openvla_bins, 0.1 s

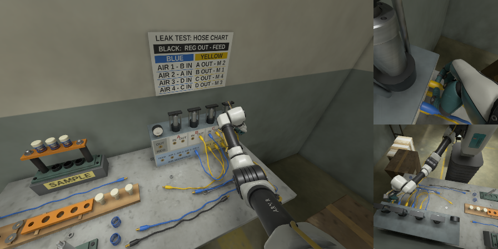R 283 44 854, -25 56 79, 93 -9 36, 2, tips 15 36 104, 18 60 107, 7 45 63, -10 43 56, -22 42 51. Base. Head -22 33. Camera 1500, 0 -83 -56

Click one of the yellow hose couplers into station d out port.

131 129 127 128 128 128 0 128 128 128 128 128 128 128 128 128 128 128 128 128 128 128 128 128 128 128 128
